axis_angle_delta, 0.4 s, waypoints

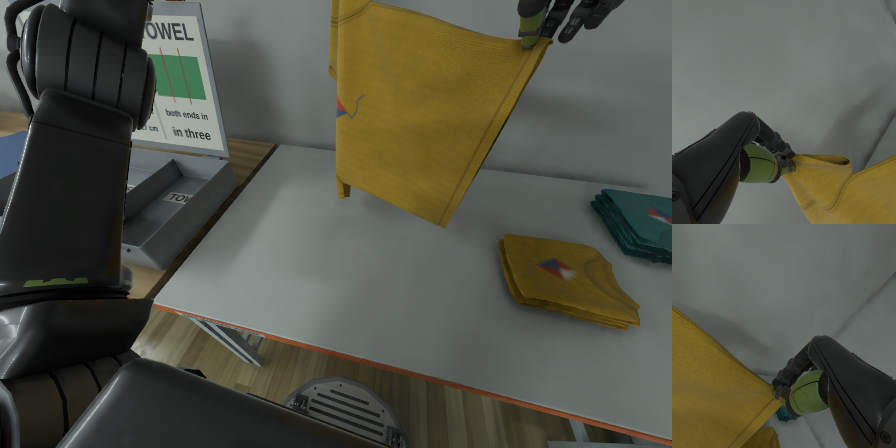R 462 -100 426, 46 -28 -84, 72 -44 54, 0, tips 16 38 123, 21 47 125, 6 47 125, -12 47 122, -27 49 110. L 618 155 515, 46 -28 -84, -72 43 -54, 0, tips 15 -39 126, 22 -52 126, 6 -49 127, -12 -47 122, -27 -49 110. Base. Camera 99 24 460, 65 18 -73, 27 -96 0

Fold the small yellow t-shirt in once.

right position: 0.0 -0.2 0.0; thumb: 0.4 2.8 -1.4; index: -0.2 -1.8 -0.9; middle: -0.1 -0.9 -0.5; ring: 0.0 0.1 0.0; little: 0.0 0.0 0.0
left position: 0.0 -0.2 0.0; thumb: 0.5 -3.9 -2.0; index: -0.3 2.1 -1.0; middle: -0.1 1.1 -0.7; ring: 0.0 -0.1 0.0; little: 0.0 0.0 0.0
base: 0.0 0.0 0.0
